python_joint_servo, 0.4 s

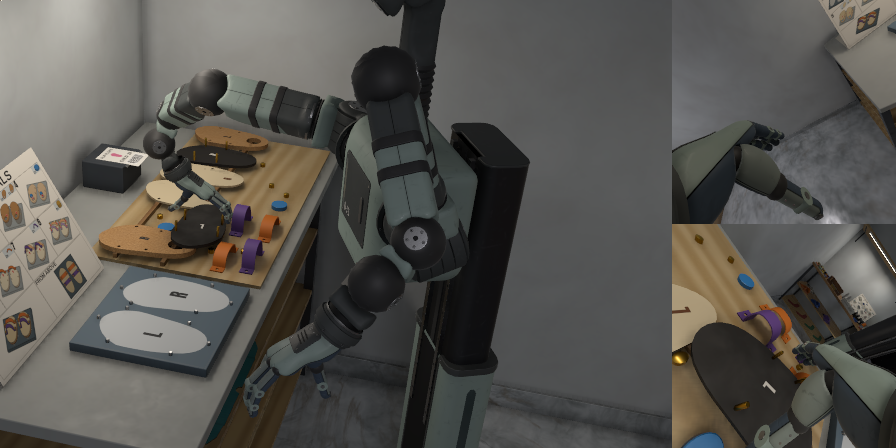R joints 100 23 -50 70 -60 -57 -162, 334 -506 64, 3 -3 -100, -95 31 -4, 81, tips 13 -28 92, 18 107 92, 4 107 94, -10 108 91. L joints 159 2 -75 134 -57 -13 -44, 327 416 297, -1 -1 -100, -100 -1 1, 81, tips 13 10 103, 18 -89 104, 3 -90 105, -11 -90 102. Torso joints 766. Base. Camera 555 1294 1051, -26 -84 -48, -97 24 9
right.servo_j([1.754, 0.396, -0.874, 1.216, -1.053, -1.002, -2.835])
right.gripper.move(0.081)
right.move_thumb(0.013, -0.028, 0.092)
right.move_index(0.018, 0.107, 0.092)
right.move_middle(0.004, 0.107, 0.094)
right.move_ring(-0.010, 0.108, 0.091)
left.servo_j([2.770, 0.029, -1.308, 2.337, -0.991, -0.222, -0.771])
left.gripper.move(0.081)
left.move_thumb(0.013, 0.010, 0.103)
left.move_index(0.018, -0.089, 0.104)
left.move_middle(0.003, -0.090, 0.105)
left.move_ring(-0.011, -0.090, 0.102)
torso.move(0.766)
base.move(0.000, 0.000, 0.000)

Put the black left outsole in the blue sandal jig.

right.servo_j([1.654, 0.426, -0.840, 1.119, -1.095, -0.966, -2.767])
right.move_thumb(0.012, -0.028, 0.092)
right.move_index(0.017, 0.107, 0.092)
left.servo_j([2.771, 0.029, -1.309, 2.336, -0.991, -0.224, -0.771])
